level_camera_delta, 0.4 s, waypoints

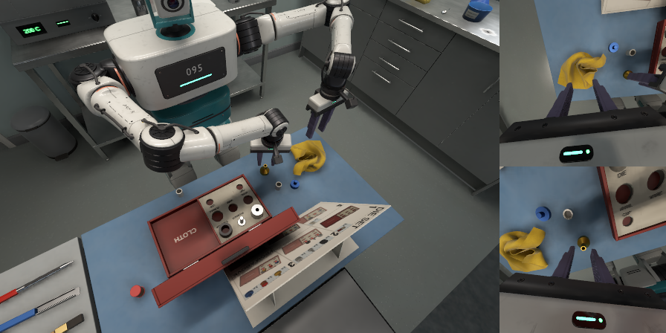R 76 711 492, 0 98 17, -100 0 -2, 40. L 252 617 566, 0 100 0, -83 0 -56, 49. Base. Camera 783, 2 83 55, 100 -2 0

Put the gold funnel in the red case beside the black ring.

R500530499500500500500 L500500499499501499500 B500500500
